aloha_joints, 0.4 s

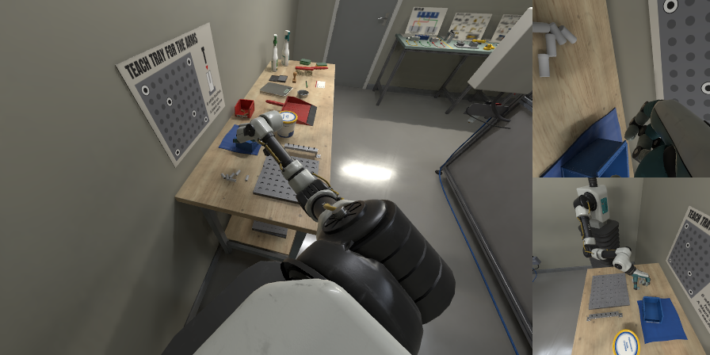R joints 25 32 87 40 -65 -66, 593 -441 1011, 45 -43 -79, 64 77 -6, 26, tips 16 19 107, 16 76 108, 6 44 74, -10 40 67, -21 39 59. Torso joints 444. Base. Head -43 50. Camera 49 -57 1542, 47 -43 -77, -68 -74 0
[0.442, 0.559, 1.523, 0.704, -1.135, -1.160, 0.27, 0.016, 0.019, 0.107, 0.016, 0.076, 0.108, 0.006, 0.044, 0.074, -0.010, 0.040, 0.067, -0.021, 0.039, 0.059, 0.444, 0.000, 0.000, 0.000, -0.744, 0.875]

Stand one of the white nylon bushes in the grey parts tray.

[0.378, 0.574, 1.699, 0.862, -1.285, -1.137, 0.15, 0.017, 0.025, 0.106, 0.018, 0.068, 0.108, 0.006, 0.044, 0.074, -0.010, 0.040, 0.066, -0.021, 0.039, 0.059, 0.444, 0.000, 0.000, 0.000, -0.743, 0.874]
